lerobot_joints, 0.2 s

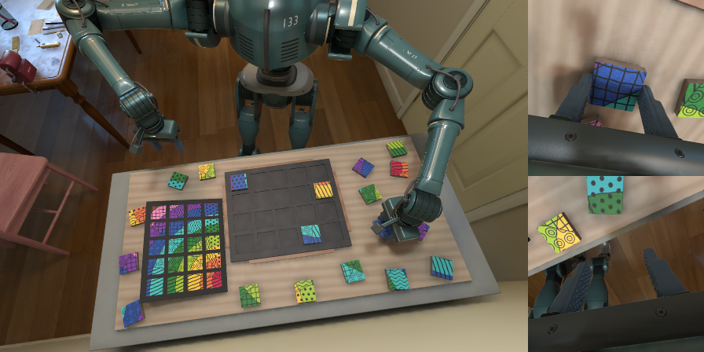R joints 119 57 -123 112 -79 78 44, 419 -272 135, 0 -1 -100, 10 -100 1, 63. L joints 88 54 -101 67 -87 78 -57, 539 425 46, 1 1 -100, -94 -34 -1, 53. Torso joints 462. Base. Camera 766 125 820, -40 -11 -91, -18 98 -4
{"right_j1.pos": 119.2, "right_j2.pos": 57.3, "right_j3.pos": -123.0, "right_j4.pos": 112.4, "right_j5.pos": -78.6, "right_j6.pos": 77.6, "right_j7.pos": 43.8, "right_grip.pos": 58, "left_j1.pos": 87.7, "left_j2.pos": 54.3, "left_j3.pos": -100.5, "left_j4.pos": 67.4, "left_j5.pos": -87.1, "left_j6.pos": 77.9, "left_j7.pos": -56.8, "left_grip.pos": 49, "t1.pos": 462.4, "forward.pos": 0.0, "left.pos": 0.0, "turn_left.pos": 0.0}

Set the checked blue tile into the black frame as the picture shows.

{"right_j1.pos": 117.2, "right_j2.pos": 57.0, "right_j3.pos": -121.7, "right_j4.pos": 111.4, "right_j5.pos": -79.6, "right_j6.pos": 77.6, "right_j7.pos": 27.6, "right_grip.pos": 58, "left_j1.pos": 89.9, "left_j2.pos": 53.9, "left_j3.pos": -99.9, "left_j4.pos": 69.6, "left_j5.pos": -87.2, "left_j6.pos": 80.6, "left_j7.pos": -54.3, "left_grip.pos": 44, "t1.pos": 462.4, "forward.pos": 0.1, "left.pos": -0.2, "turn_left.pos": 0.0}
